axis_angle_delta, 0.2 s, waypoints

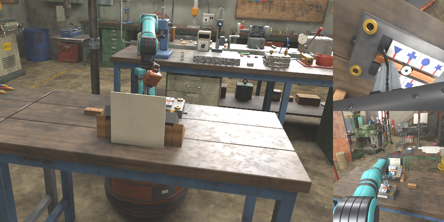R 426 157 84, 0 0 -100, -75 66 0, 4. Base. Camera 1677 691 524, -88 -30 -36, -34 94 5

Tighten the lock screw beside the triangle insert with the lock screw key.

position: 0.5 -0.6 0.0; rotation: 0.00 0.01 -1.00 11.5; gripper: 0.0
base: 0.0 0.0 0.0
